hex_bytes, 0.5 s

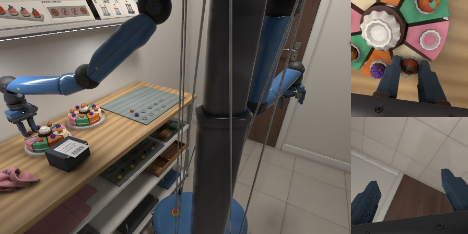R 632 508 1008, 28 93 23, -96 29 -1, 94. L -658 527 765, 0 100 0, -51 0 -86, 29. Base. Camera 603, 0 51 86, 100 0 0

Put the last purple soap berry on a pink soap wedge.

8008008008008008000008557736107B2780800AFE800800800
